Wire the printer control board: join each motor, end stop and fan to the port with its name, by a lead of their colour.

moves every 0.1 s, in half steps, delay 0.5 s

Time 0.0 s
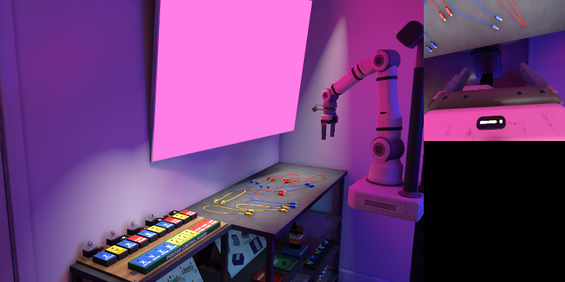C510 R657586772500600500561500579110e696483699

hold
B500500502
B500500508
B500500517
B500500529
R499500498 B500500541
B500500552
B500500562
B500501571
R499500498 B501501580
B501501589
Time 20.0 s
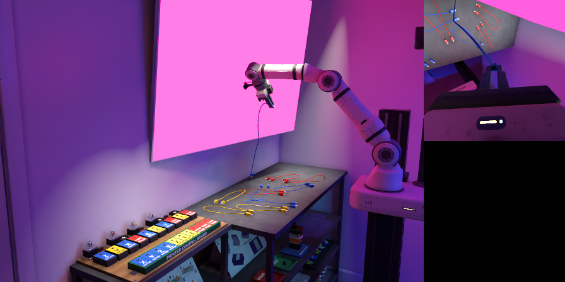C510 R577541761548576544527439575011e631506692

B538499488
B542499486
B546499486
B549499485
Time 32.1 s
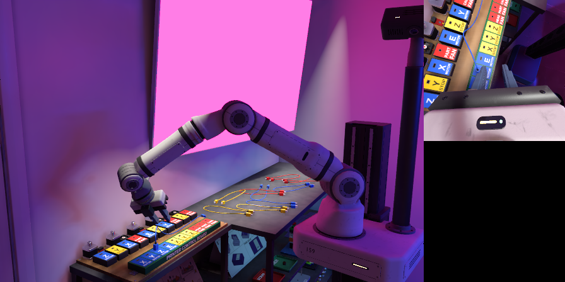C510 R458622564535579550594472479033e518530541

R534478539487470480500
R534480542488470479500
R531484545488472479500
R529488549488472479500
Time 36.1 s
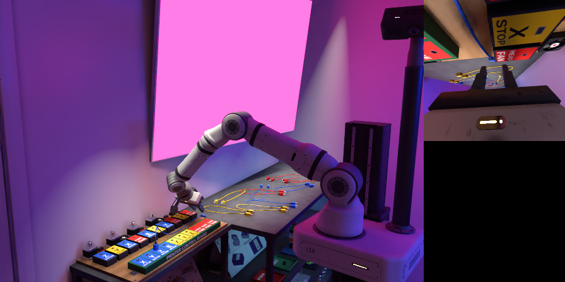C510 R485649662538572559416500554033e522543593

R529508530488504507500
R528522529491504507500
R514538514495504504500
R502538503
R501528502
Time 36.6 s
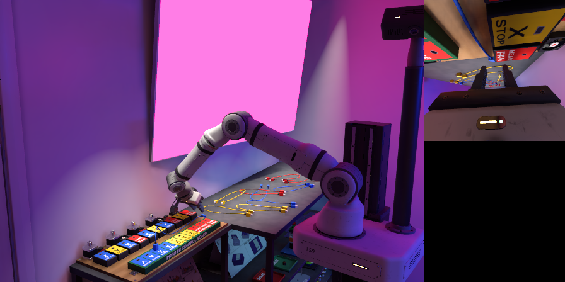C510 R485649662537572558416500554033e522543593

R501514502
R500504500
hold
hold
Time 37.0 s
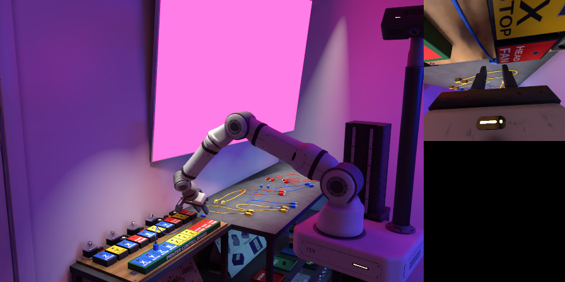C510 R489654667536577553418500557033e525544598

R500498500500500500467
hold
R500500500
hold
hold
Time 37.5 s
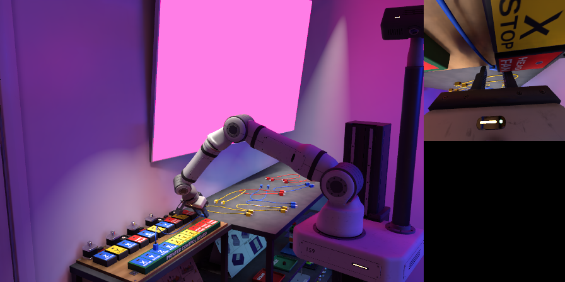C510 R490657667536577553418500557033e524547599

hold
hold
hold
R492474493503502500500
R483446485506504501500
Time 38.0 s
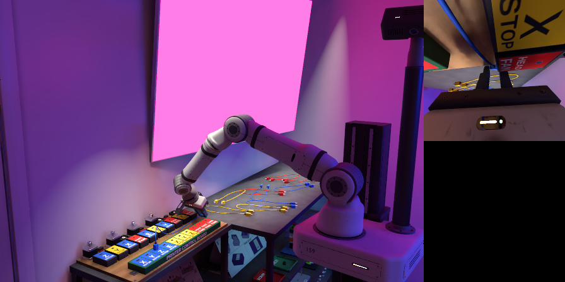C510 R490657667536577553418500557016e524547599

R477420475505508503500
R474408467503514507500
R474400464500520516500
R476400460496522521500
R475404456493522523500
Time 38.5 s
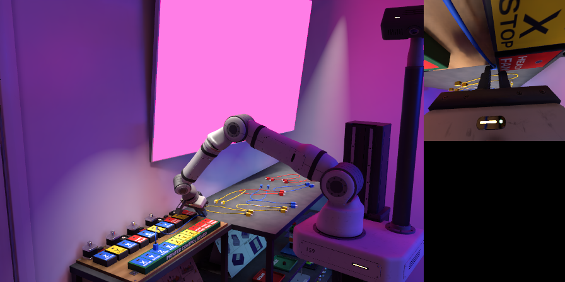C510 R489655667536577553418499557015e524546598

R470408452493522526500
R462414446494524528500
R459420438494524528500
R452432431495522529500
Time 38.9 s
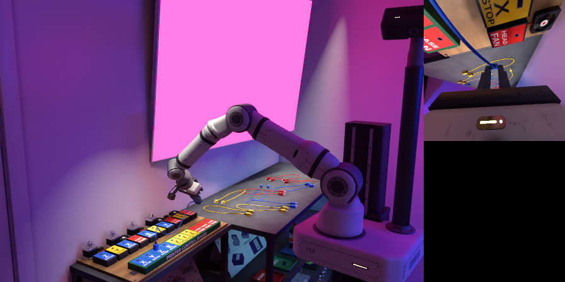C510 R483634660536578551426491566015e528531591

R446442426495522529500
R441454419495522529500
R435466416495524529500
R434478414497524528500
